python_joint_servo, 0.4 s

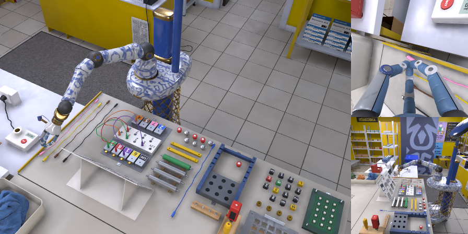R joints 31 74 47 56 -87 38 -128, 811 -186 901, 59 -26 -77, -74 21 -64, 0, tips 0 -7 147, 6 4 148, -7 4 148. Torso joints 572. Base. Camera 1516 964 2382, -62 -31 -72, -49 87 4
arm.servo_j([0.543, 1.299, 0.827, 0.980, -1.517, 0.666, -2.234])
arm.gripper.move(0.000)
arm.move_thumb(0.000, -0.007, 0.147)
arm.move_index(0.006, 0.004, 0.148)
arm.move_middle(-0.007, 0.004, 0.148)
torso.move(0.572)
base.move(0.000, 0.000, 0.000)

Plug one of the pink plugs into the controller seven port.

arm.servo_j([0.463, 1.319, 0.749, 0.988, -1.627, 0.759, -1.895])
arm.gripper.move(0.015)
arm.move_thumb(0.000, -0.016, 0.146)
arm.move_index(0.013, 0.008, 0.147)
arm.move_middle(-0.014, 0.008, 0.147)
